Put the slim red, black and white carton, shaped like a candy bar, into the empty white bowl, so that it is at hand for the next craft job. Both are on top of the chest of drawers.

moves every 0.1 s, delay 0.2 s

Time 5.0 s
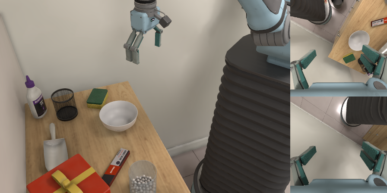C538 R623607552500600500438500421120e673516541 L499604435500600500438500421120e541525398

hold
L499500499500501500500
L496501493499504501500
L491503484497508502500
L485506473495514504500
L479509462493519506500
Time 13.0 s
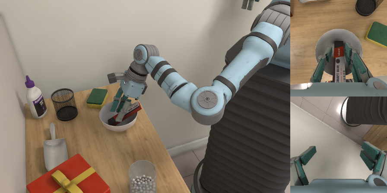C538 R623607552500600500438500421120e673516541 L475648413458590489474500596045e539610376

L503488501500500501500
L506476502500500502500
L511463503499500507500
L516456504497500511540
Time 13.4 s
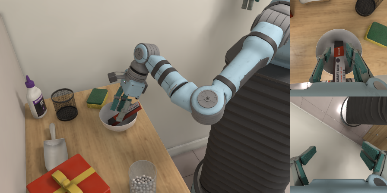C538 R623607552500600500438500421120e673516541 L476643414457589489474500596045e538606375

L519459505496500515540
L517466505496500516540
L512477503496500512540
L508484502497499508540
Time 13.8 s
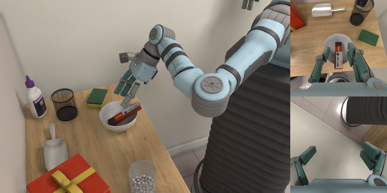C538 R623607552500600500438500421120e673516541 L483627416440578484474499597077e537591369

L504492500499499504524
hold
L500500499
L500500500500500500500
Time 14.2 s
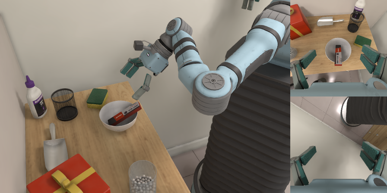C538 R623607552500600500438500421120e673516541 L485623416434573482473499596120e537592369

hold
hold
hold
hold
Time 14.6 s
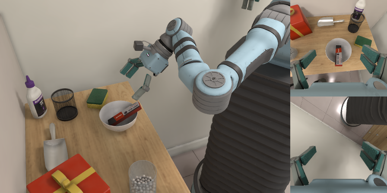C538 R623607552500600500438500421120e673517541 L485623416434573482473499596120e537592369

hold
hold
hold
hold
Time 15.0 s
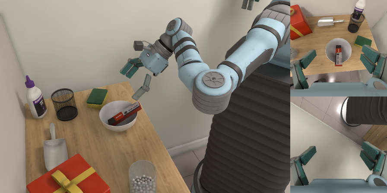C538 R623607552500600500438500421120e673517541 L485623416434573482473499596120e537593369

hold
hold
hold
hold
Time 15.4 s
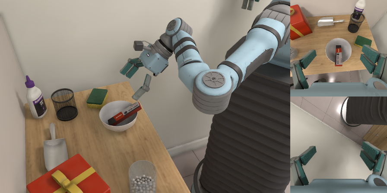C538 R623607552500600500438500421120e673517541 L485623416434573482473499596120e537593369

done
